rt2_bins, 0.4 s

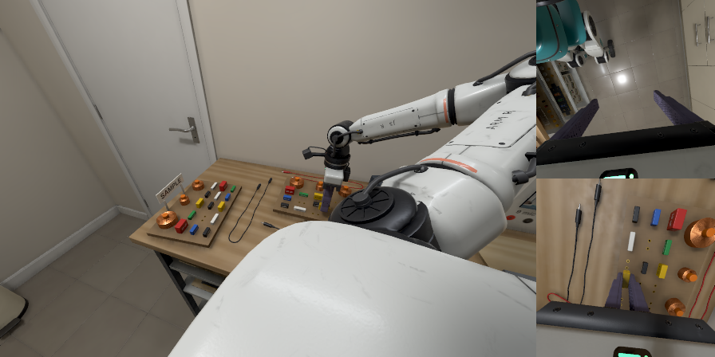R 130 -572 926, 0 0 -100, 14 -99 0, 14. L 270 330 1143, 0 0 -100, 0 100 0, 128. Base. Head -64 35. Camera 108 -79 1357, 36 -74 -57, -90 -44 0

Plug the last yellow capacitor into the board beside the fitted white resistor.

0 138 129 123 128 128 128 255 128 128 128 128 128 128 0 128 128 128 128 128
